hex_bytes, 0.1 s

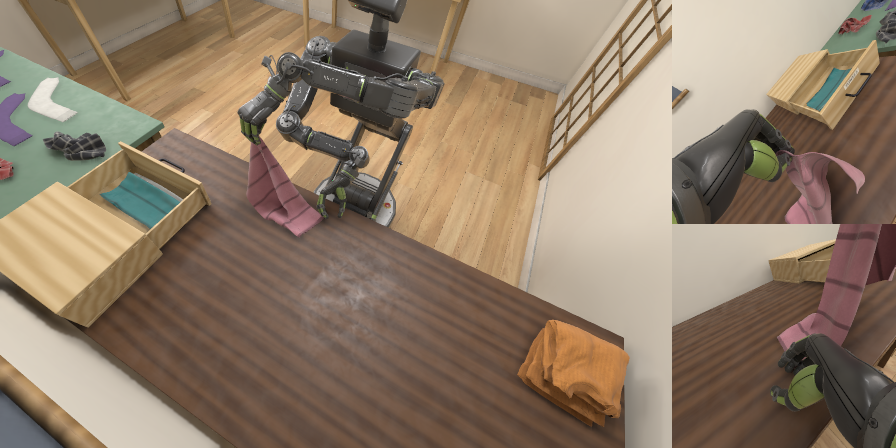R 31 847 612, 8 64 -76, -99 0 -10, 30, tips 15 24 124, 21 70 125, 4 69 126, -12 70 121, -28 72 110. L -217 597 708, -15 98 -11, 80 18 57, 0, tips 14 -40 121, 21 -47 124, 4 -45 125, -13 -46 122, -27 -48 109. Base. Camera 886, 4 83 56, 100 -5 0

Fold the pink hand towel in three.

800800800800800800AF2800800800800800800800800800800800800800800800800800800800800800FFF800800800800800800800800800800800800800800800800800800
